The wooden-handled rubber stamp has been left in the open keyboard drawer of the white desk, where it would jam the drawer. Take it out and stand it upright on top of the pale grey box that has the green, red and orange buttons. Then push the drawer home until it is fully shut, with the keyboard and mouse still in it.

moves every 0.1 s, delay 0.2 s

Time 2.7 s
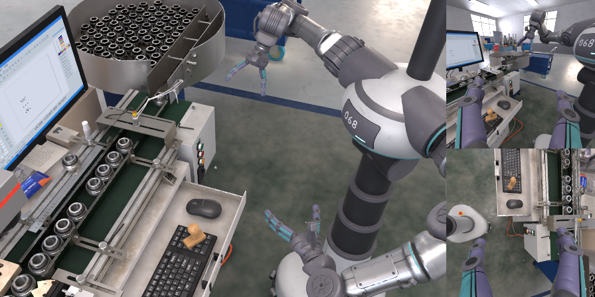C545 R514662469463590478409469528083t500450596i508549597m492549597e547646526 L532666370476507597597507523083t500550596i508451597m492451597e589634337

hold
R500503500 L500503500
R500510500e500510500 L500510500e500510500
R500518500e500518500 L500518500e500518500
R500522500e500522500 L500522500e500522500
R500521500e500521500 L500521500e500521500
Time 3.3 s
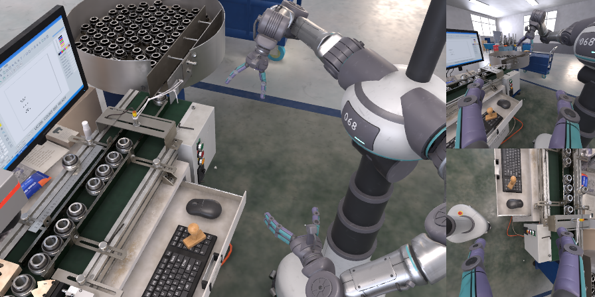C545 R514666469462590478409469528083t500450596i508549597m492549597e547648526 L532669370476507597597507523083t500550596i508451597m492451597e589636337

R501516500e499519500 L500516500e501518500
R500508500 L500508500
hold
hold
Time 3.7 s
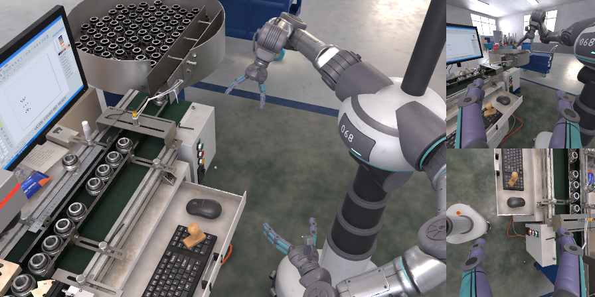C545 R514674469462590478409469528083t500450596i508549597m492549597e547657526 L532677370476507597597507523083t500550596i508451597m492451597e589645337

R501500500
hold
R500500500t500501500i500499500m500499500
R497506495499502500500t500505500i500495500m500495500
R493513488498503499500t500508500i500492500m500492500
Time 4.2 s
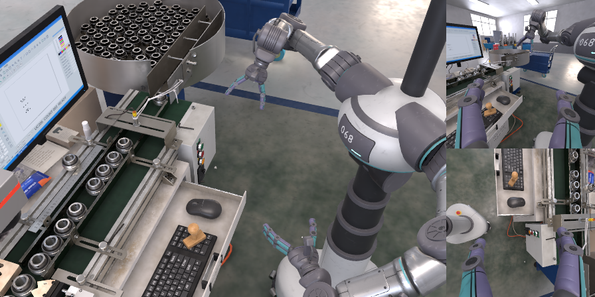C545 R514674469463590478409469528083t500450596i508549597m492549597e547657526 L532677370476507597597507523083t500550596i508451597m492451597e589645337

R488522480497506499500t500510500i500490500m500490500
R484528473496509499500t500510500i500490500m500490500
R482532469494511498500t500508500i500491500m500491500
R481535468493513498500t500507500i500496500m500496500e472484476
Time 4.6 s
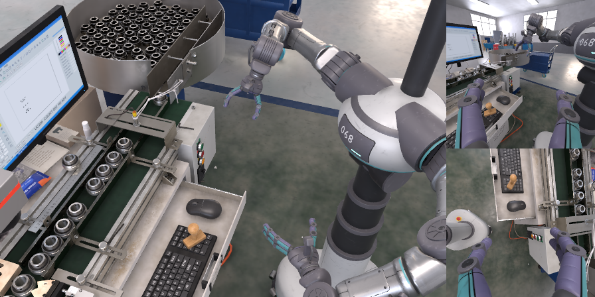C545 R510681462462590477411471536068t500460596i508539597m492539597e544654525 L532677370476507597597507523083t500550596i508451597m492451597e589645337

R481536468493514498500i500496500m500496500e469489468
R481536467492514498500t500504501i500493500m500493500e469495464
R481536467492514498500t500495500i500500499m500500499
R482536468492514497500t500498499i500500499m500500499
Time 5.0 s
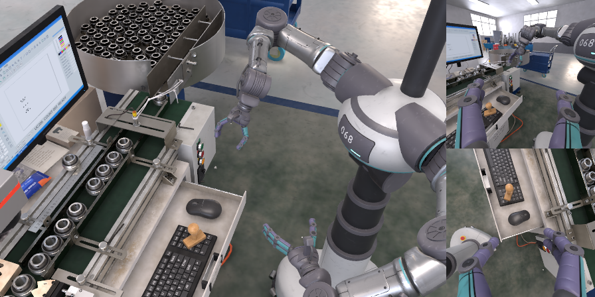C545 R502696448460589476419478554054t500467597i508532597m492532597e532647514 L532677370476507597597507523083t500550596i508451597m492451597e589645337

R482537469492514497500t500501499i500499500m500499500
R482537469492514498500t500519498i500486499m500486499
R482537469493514498500t500502500i500501500m500501500
R482537470493513498500i500504500m500504500
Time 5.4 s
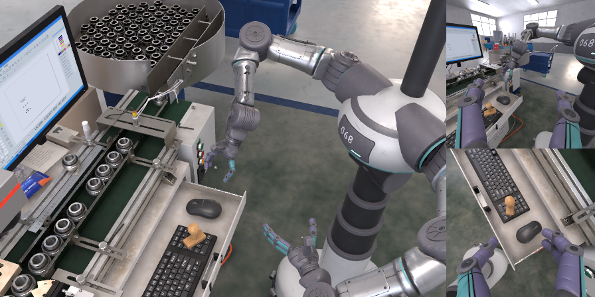C545 R494712435459587474431489572051t500467596i508530597m492530597e521649497 L532677370476507597597507523083t500550596i508451597m492451597e589645337

R483537472494511498500
R485534474495509499500
R488526480497506500500
R492518487
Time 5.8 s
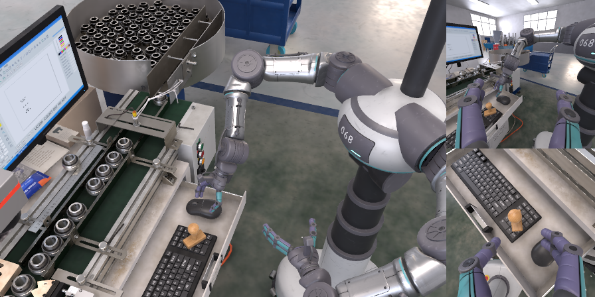C545 R486728422457586473445498583050t500469596i508530597m492530597e516659481 L532677370476507597597507523083t500550596i508451597m492451597e589645337

R496509494
R499503498
hold
hold
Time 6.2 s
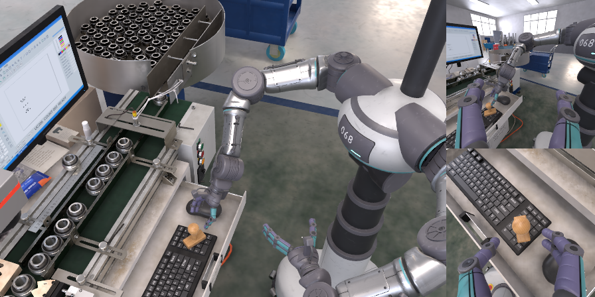C545 R483734417456586473448500585051t500468596i508531597m492531597e516666472 L532677370476507597597507523083t500550596i508451597m492451597e589645337

hold
hold
R500499501
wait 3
R497504499t500504500i500497500m500497500
R494510498t500505500i500495500m500495500
R491515496t500505500i500495500m500495500
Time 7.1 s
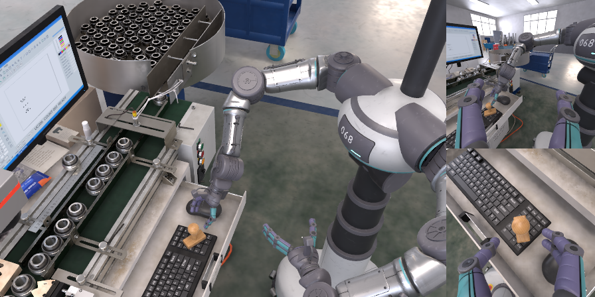C545 R483735417456586473448500585051t500468596i508531597m492531597e516666472 L532677370476507597597507523083t500550596i508451597m492451597e589645337

R491517495i500495500m500495500
R492515495t500504500i500495500m500495500
R494511496t500505500i500495500m500495500
Rt500505500i500495500m500495500
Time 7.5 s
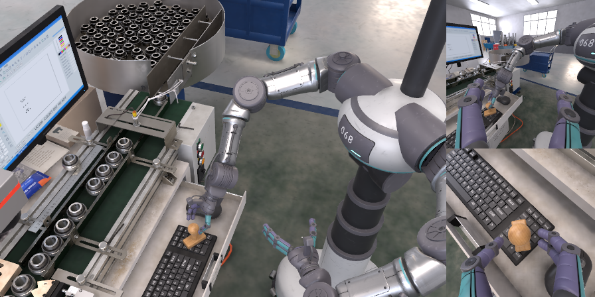C545 R480741415456586473448500585041t500474596i508526597m492526597e517670468 L532677370476507597597507523083t500550596i508451597m492451597e589645337

R499501500t500505500i500495500m500495500
Rt500505500i500495500m500495500
Rt500506500i500495500m500495500
Rt500502500i500495500m500495500
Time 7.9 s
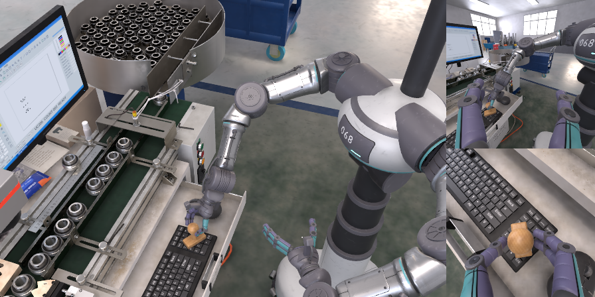C545 R478743414456586473448499585029t500479596i508520597m492520597e518673465 L532677370476507597597507523083t500550596i508451597m492451597e589645337

Rt500504499i500498500m500498500
Rt500510496i500494498m500494498
Rt500516494i500491497m500491497
R501498500i500489496m500489496
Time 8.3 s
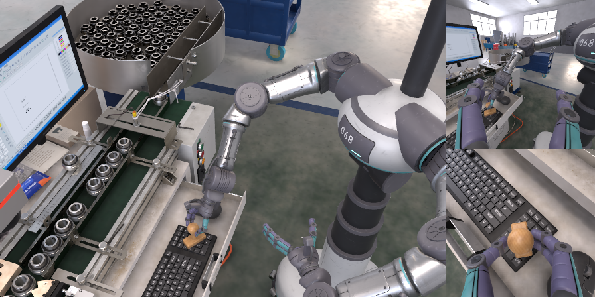C545 R478743415456586473448499585026t500480597i508518597m492518597e518673465 L532677370476507597597507523083t500550596i508451597m492451597e589645337

R501490501i500488496m500488496
R501478502
R501463504500501500500i500489497m500489497
R501452508500502500500t500514495
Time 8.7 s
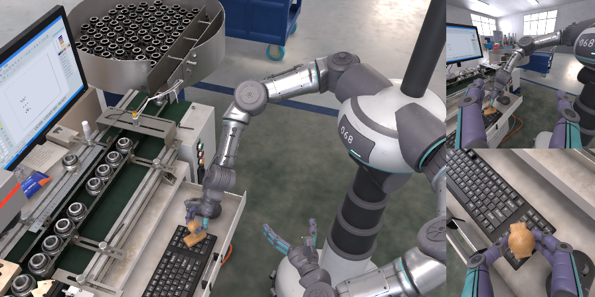C545 R478740415456586474448499585024t500482596i508517596m492518596e517671466 L532677370476507597597507523083t500550596i508451597m492451597e589645337

R501448514500504500500e497470528
R501449521500505499500e500471532 Le500500500
R501454531500505499500
R500460539500506500500
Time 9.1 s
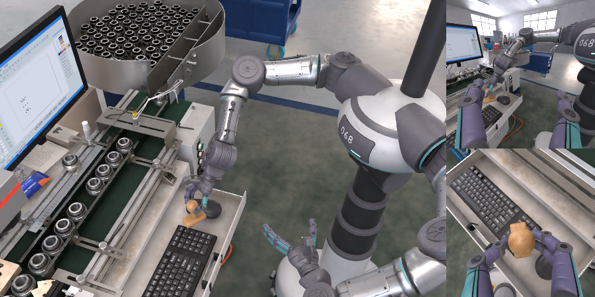C545 R479721419455586475451500587024t500482596i508517597m492518597e515660475 L532677370476507597597507523083t500550596i508451597m492451597e589645337

R499471547500506500500
R498480552500506500500
R498488555500507500500
R498494556500507500500
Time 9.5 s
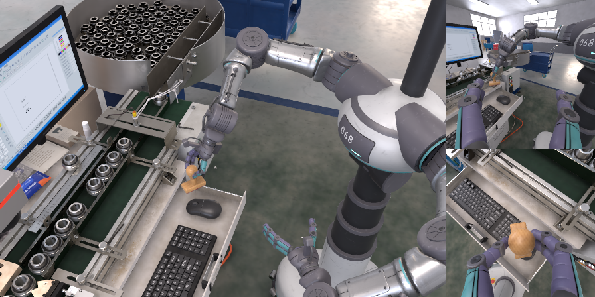C545 R478705437453586479459500591024t500482596i508517597m492518597e519650492 L532677370476507597597507523083t500550596i508451597m492451597e589645337

R498497557500507500500
R497498557500507500500
R497499556500507500500
R498500557500506500500
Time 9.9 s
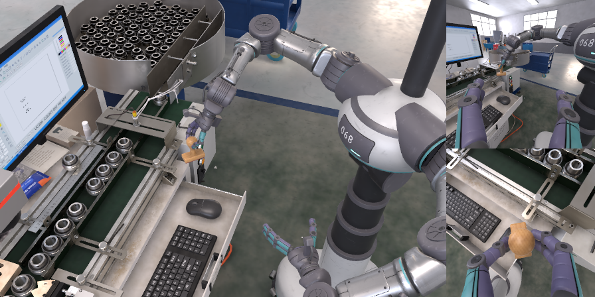C545 R477703461451586484469500595024t500482596i508517597m492518597e528650510 L532677370476507597597507523083t500550596i508451597m492451597e589645337

R498500557500506500500
R499500557500507500500
R499501556500506500500
R499503556501506500500
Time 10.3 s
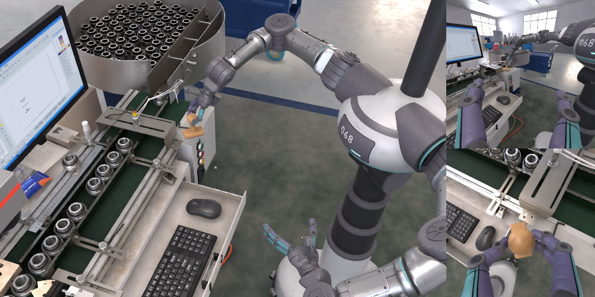C545 R476703486450586488478500597024t500482596i508517597m492518597e541656522 L532677370476507597597507523083t500550596i508451597m492451597e589645337

R500508553501505500500
R500513547500504500500
R500517532500503500500
R500517517
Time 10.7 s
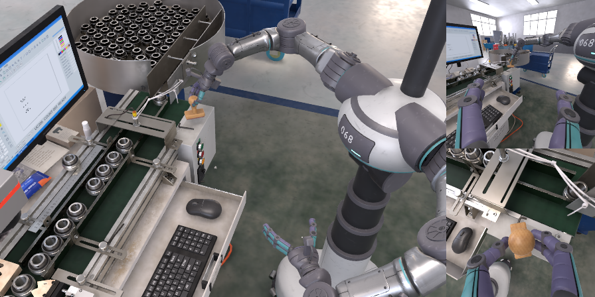C545 R476705509449586493486500599024t500482596i508517597m492518597e550662528 L532677370476507597597507523083t500550596i508451597m492451597e589645337

R500511506
hold
hold
hold
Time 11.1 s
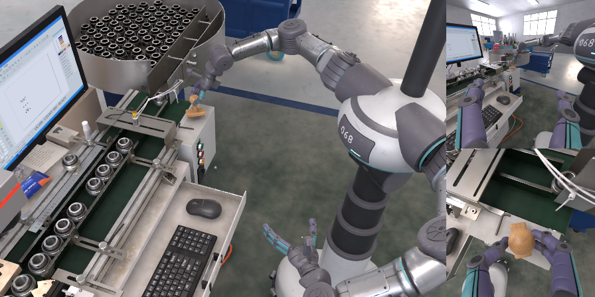C545 R476711516449586494488500599024t500482596i508517597m492518597e552663528 L532677370476507597597507523083t500550596i508451597m492451597e589645337

hold
hold
R500500499
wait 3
R500504500
R500509500
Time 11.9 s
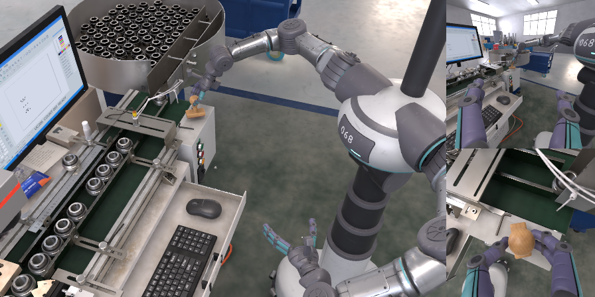C545 R476711515449586494488500599024t500482596i508517597m492518597e551663528 L532677370476507597597507523083t500550596i508451597m492451597e589645337

R500510500
R501508500
R501505500
hold
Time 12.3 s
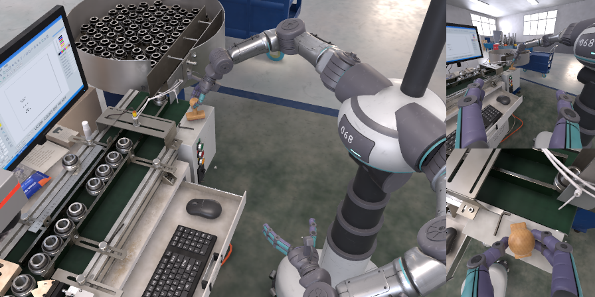C545 R476714515449586494488500599024t500482596i508517597m492518597e551663528 L532677370476507597597507523083t500550596i508451597m492451597e589645337

hold
Rt500510497i500491497m500491497
Rt500503499i500497499m500497499
Rt500499500i500501500m500501500
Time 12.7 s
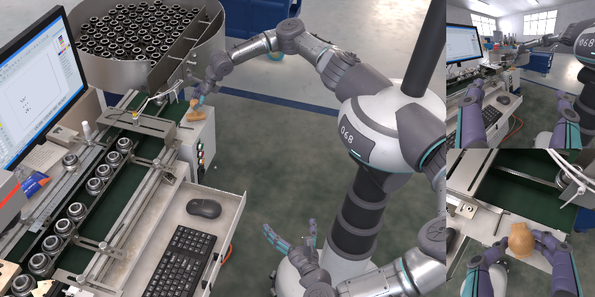C545 R476715515449586494488500599024t500482596i508517596m492517596e550662528 L532677370476507597597507523083t500550596i508451597m492451597e589645337

hold
Ri500501500m500501500
Rt500499500i500501500m500502500
Rt500497500i500503500m500504500
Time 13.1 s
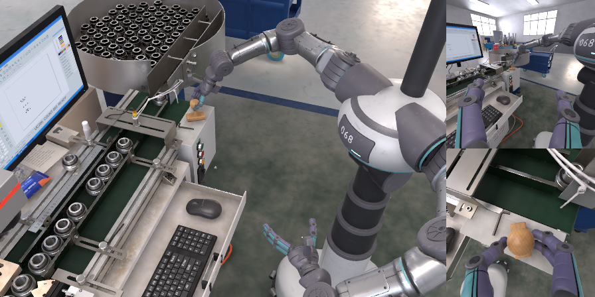C545 R476716515449586494488500599027t500480596i508519596m492518596e550662528 L532677370476507597597507523083t500550596i508451597m492451597e589645337

Rt500494500i500506500m500506500
hold
hold
hold
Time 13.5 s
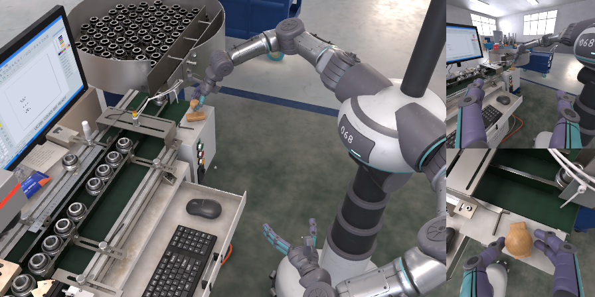C545 R476716515449586494488500599035t500476596i508523596m492522596e550662528 L532677370476507597597507523083t500550596i508451597m492451597e589645337

hold
R500499500
R502495500
R505491500
R509486501
R511482502e513504505
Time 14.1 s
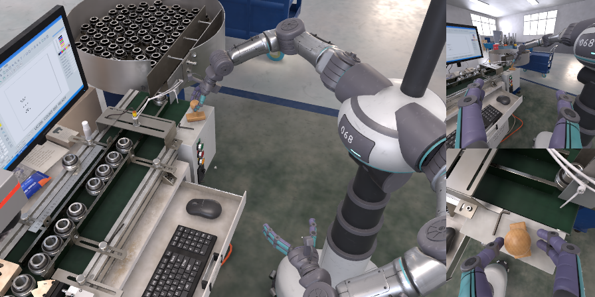C545 R476715515449586494488500599039t500474596i508525596m492524596e551663528 L532677370476507597597507523083t500550596i508451597m492451597e589645337

R510483501e511502504
R508487501
R504493501
hold
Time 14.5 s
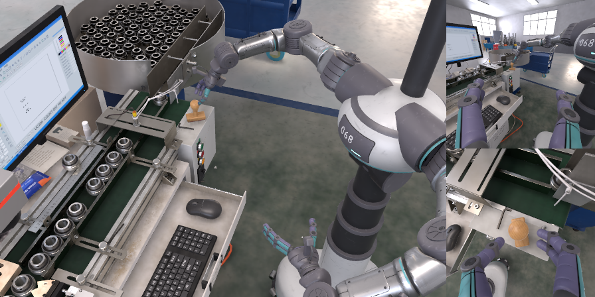C545 R480708516449586494488500599039t500474596i508525596m492524596e556664530 L532677370476507597597507523083t500550596i508451597m492451597e589645337

R500499500
hold
R501500498t500502500i500498500m500499500
R504502491503496501500t500505500i500495500m500495500
R507505484507491501500
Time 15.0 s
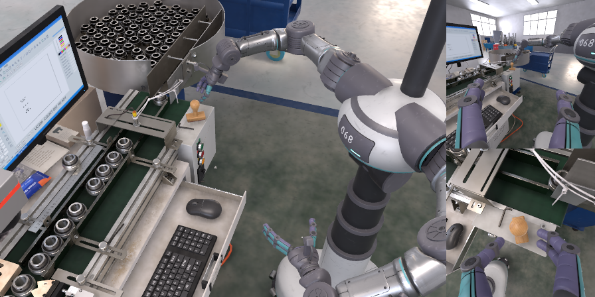C545 R481707516449586494488500599039t500474596i508525596m492524596e557665530 L532677370476507597597507523083t500550596i508451597m492451597e589645337

R509506478509487501500t500505500i500495500m500495500
R510507476510485501500t500505500i500495500m500496500
R510507476511485501500t500505500m500496500
R509507477511485501500t500505500i500496500m500496500
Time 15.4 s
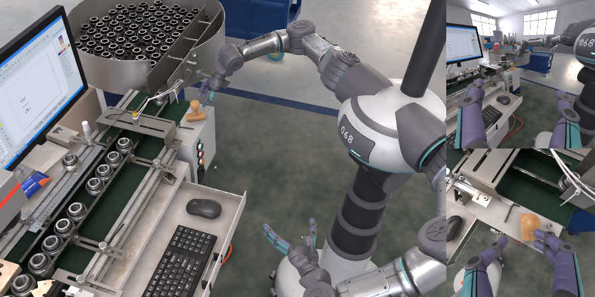C545 R484708510449586495477492597030t500479596i508521596m492520596e558665530 L532677370476507597597507523083t500550596i508451597m492451597e589645337

R509507478510485501500t500505500i500496500m500496500
R509506478510484501500t500504500i500496500m500496500
R509506479511484501500t500504500i500496500m500496500
R508506480511485501500t500504500i500496500m500496500
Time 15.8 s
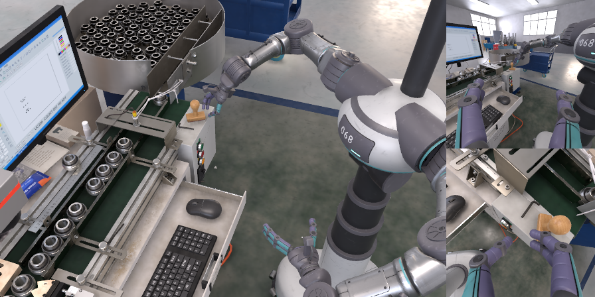C545 R488711500448586497456476587019t500485596i508516596m492515596e557664530 L532677370476507597597507523083t500550596i508451597m492451597e589645337

R508506480510485501500t500504500i500496500m500496500
R508506481510485501500t500504500i500496500m500496500
R508506482511485502500t500504500i500496500m500496500
R508506481511485502500t500504500i500496500m500496500
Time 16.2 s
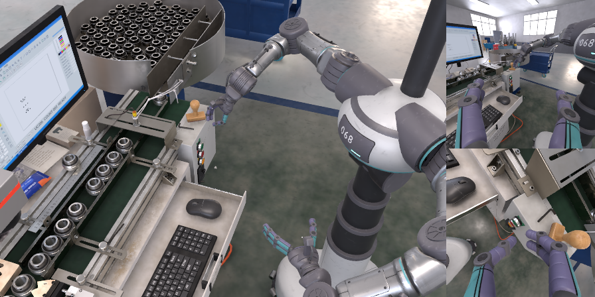C545 R491714491448585499438463570010t500490596i508511596m492511596e553662529 L532677370476507597597507523083t500550596i508451597m492451597e589645337

R507505481510485501500t500505500i500496500m500496500
R508506482511485501500t500505500i500496500m500496500
R508506482511485501500t500503500i500496500m500496500
R507505482510485501500t500501500
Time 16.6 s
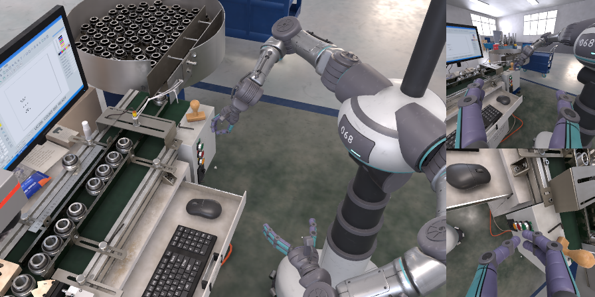C545 R495717483446584500426452547001t500495596i508507597m492507596e547661526 L532677370476507597597507523083t500550596i508451597m492451597e589645337

R507505483510485501500t500509495i500493497m500493497
R507506483511485501500t500521484i500484490m500484490
R507506483511485501500t500524481i500481488m500481488
R507506482511485501500t500514490i500489493m500489493
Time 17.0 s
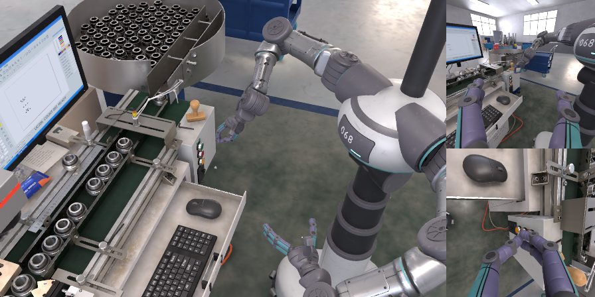C545 R498719476444583501419445522000t500498596i508503596m492503596e540659522 L532677370476507597597507523083t500550596i508451597m492451597e589645337

R508506482511485501500t500500501i500500501m500500501
R508506483510485501500t500492506i500507505m500507505
R507506483510485501500t500492505
R507506483511485501500t500490505i500505503m500505503
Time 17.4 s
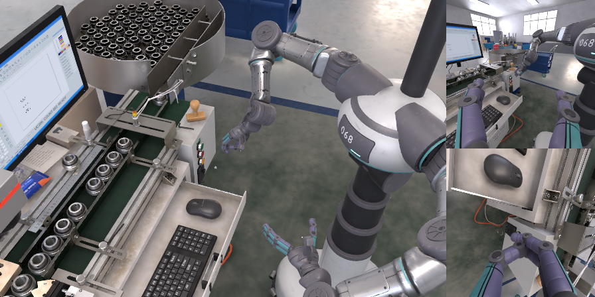C545 R501722468442582502418443494000t500509590i508495592m492495592e532658514 L532677370476507597597507523083t500550596i508451597m492451597e589645337

R507506483511485501500
R507506483511485501500
R507507483510485501500
R507507483510485501500m500504502e489505476
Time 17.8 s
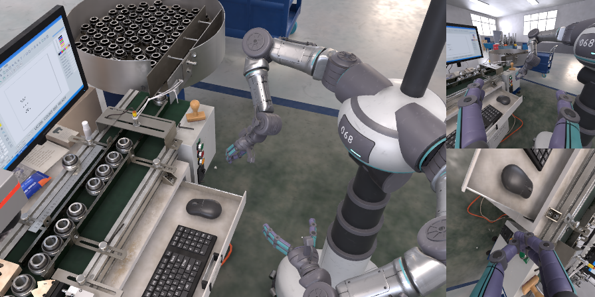C545 R504725461441581502424445467000t500506591i508498595m492498595e525658505 L532677370476507597597507523083t500550596i508451597m492451597e589645337

R507507483511485501500i500504502e490506476
R507507482511485501500
R507507482511485501500
R507507482510485501500
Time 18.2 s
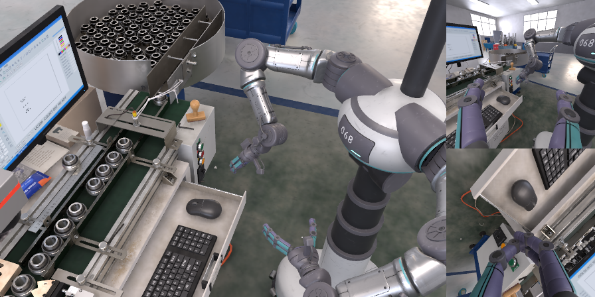C545 R507728453439579501435451443000t500506592i508498595m492498595e519660495 L532677370476507597597507523083t500550596i508451597m492451597e589646337

R508508483510485501500
R508509483511485501500
R508509482511484501500t500491504
R507509481511484501500
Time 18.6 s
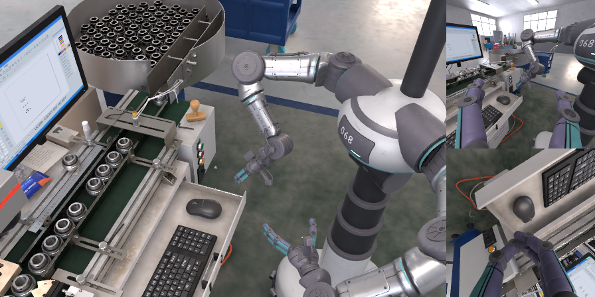C545 R510731445438578499450460423000t500506592i508498595m492498595e516661483 L532677370476507597597507523083t500550596i508451597m492451597e589646337

R507510481510485502500
R507511481510485502500i500505502m500505502
R507513481511485501500
R507515482511485501500
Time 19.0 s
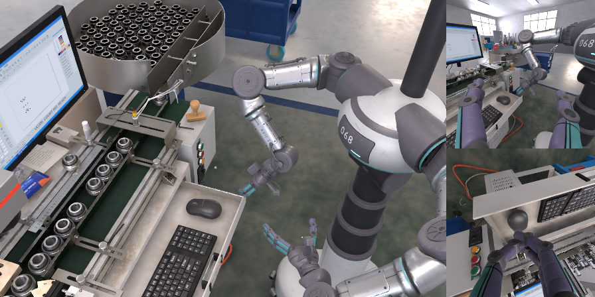C545 R513735437437577497471473408000t500505591i508497595m492497595e516664471 L532677370476507597597507523083t500550596i508451597m492451597e589646337

R505517482510485501500
R504520483510485501500
R501524486510486501500
R498527489508489501500
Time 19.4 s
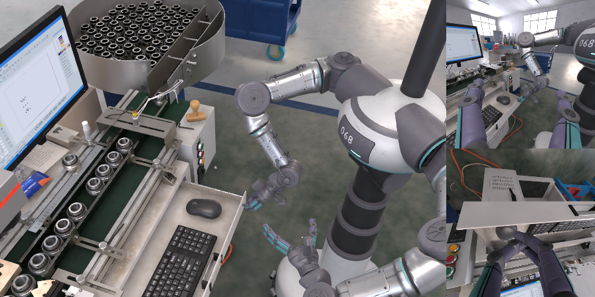C545 R516742429436577495493488401000t500505591i508497595m492497595e518667459 L532677370476507597597507523083t500550596i508451597m492451597e589646337

R497525493505493500500i500505503m500505503e508519493
R496521497
R497512500
hold
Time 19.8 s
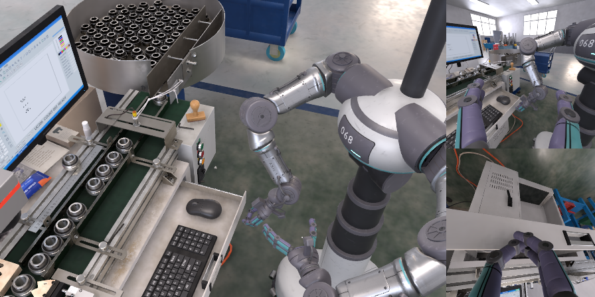C545 R515752424436577494509500400000t500505591i508497595m492497595e522675452 L532677370476507597597507523083t500550596i508451597m492451597e589646337

hold
Rt500492503
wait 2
R499500500
R493500502
R486500505i500507503m500507503
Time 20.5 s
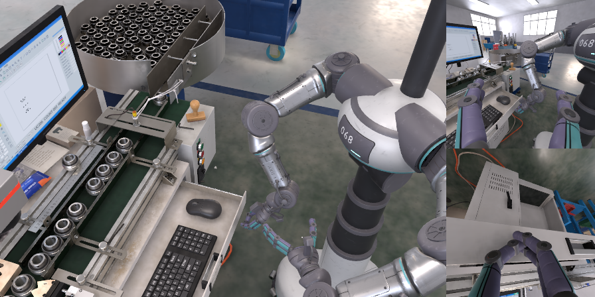C545 R514755424436577494510500400000t500504591i508496595m492496595e522677452 L532677370476507597597507523083t500550596i508451597m492451597e589646337

R481499507
R478499509500500501500
R469499512500501503500t500492504
R461500514500501503500 L499500501
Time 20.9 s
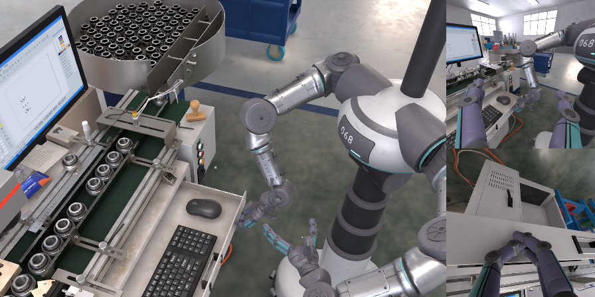C545 R510756426437577494510500400000t500504591i508496595m492497595e521676454 L532677370476507597597507523083t500550596i508451597m492451597e589646337

R456500516500500504500
R454500517500500504500t500492503
R453500517499501504500
R453499517499501504500
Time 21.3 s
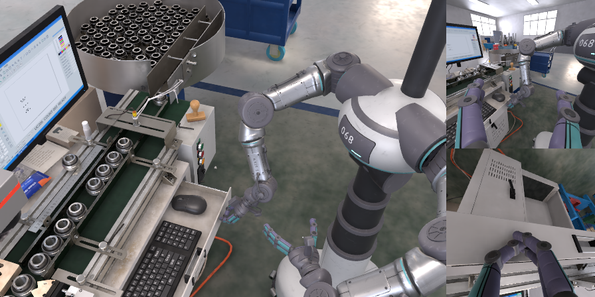C545 R497756430434575494510500401000t500504591i508496595m492497595e520674459 L533677370476507597597507523083t500550596i508451597m492451597e589645337

R453499517500500504500i500507503
R455499516500500504500
R461499514
R468499512500501502500
